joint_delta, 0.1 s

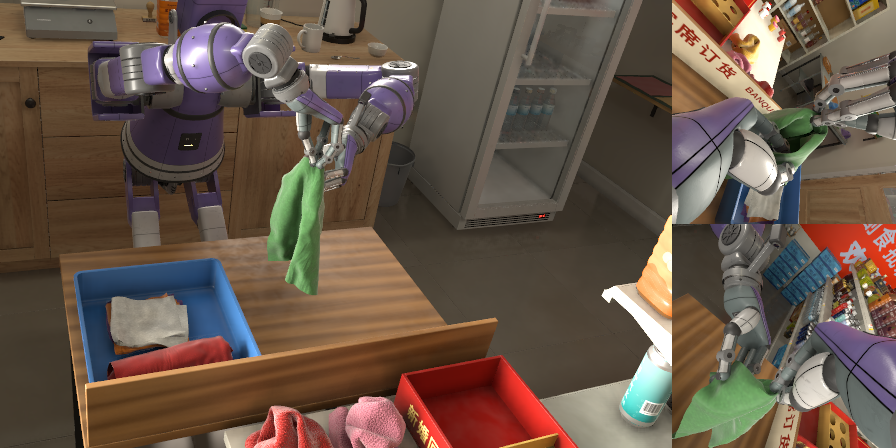R joints 148 1 -86 39 125 -79 -49, 600 92 363, 19 0 -98, 1 100 0, 0, tips 11 43 124, 23 50 126, 4 51 126, -12 47 121. L joints 148 67 -110 116 118 -19 89, 544 93 312, 4 -100 -8, -91 -7 42, 0, tips 16 -44 121, 21 -57 124, 4 -56 123, -12 -57 122. Torso joints 339. Base. Camera 1634 -404 927, -75 41 -52, 39 91 16

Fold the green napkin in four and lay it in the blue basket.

Rt507519492i497486494m500494497r500500500 L500502501501500499499500t499500501i499501500m500499501r500501500 B500500500
